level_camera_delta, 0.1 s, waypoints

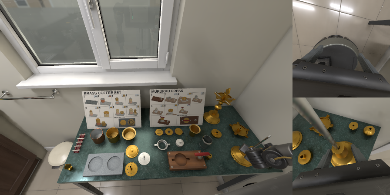R 631 740 300, 53 72 45, 65 0 -76, 60. L -297 1101 -184, 0 99 11, 0 -11 99, 110. Base. Camera 1624, 0 69 72, 100 0 0

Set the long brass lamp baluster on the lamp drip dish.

R500500500500501501509 L500500500501501499500 B500500500
